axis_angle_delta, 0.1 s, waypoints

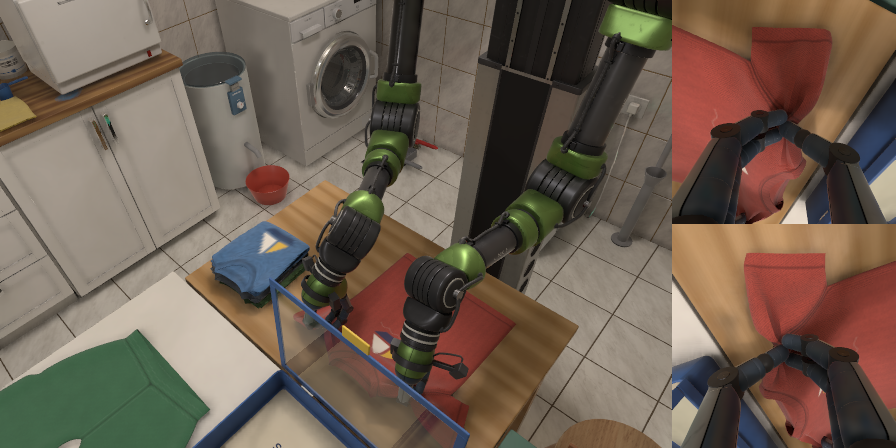R 581 -26 69, -1 0 -100, -96 26 1, 0, tips 0 -4 140, 12 7 144, -12 7 144. L 583 184 69, -1 0 -100, 97 25 -1, 0, tips 0 3 140, 12 -5 144, -12 -8 145. Base. Camera 955 408 909, -49 -52 -70, -68 73 -5

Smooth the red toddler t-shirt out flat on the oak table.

right position: 0.2 -0.2 2.5; rotation: -0.42 -0.90 -0.06 0.7; thumb: 0.0 1.8 -1.0; index: 0.0 -1.6 -0.8; middle: 0.0 -1.8 -0.9
left position: 0.2 -0.2 2.5; rotation: -0.40 -0.74 0.54 0.9; thumb: 0.0 -1.9 -1.1; index: 0.0 1.7 -0.9; middle: 0.0 2.0 -1.0
base: 0.0 0.0 0.0
